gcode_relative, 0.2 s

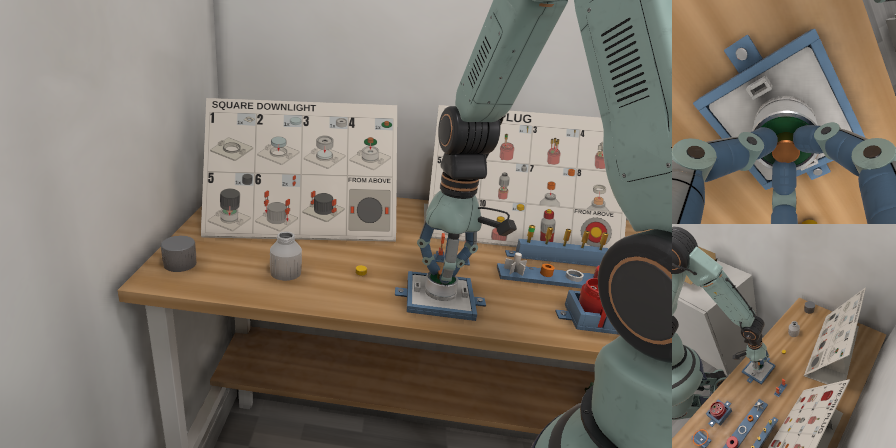R 286 -205 57, 0 0 -100, 52 86 0, 16, tips 0 -14 146, 15 8 146, -14 8 146. Base. Camera 2 517 497, 53 -73 -43, -79 -61 5

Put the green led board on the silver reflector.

G91 G1 X0.0 Y0.0 Z0.4 A0.0 B0.0 C0.0 S22.2
M100 (thumb) 0.0 -4.0 0.2
M100 (index) 3.7 2.2 0.3
M100 (middle) -3.7 2.3 0.3
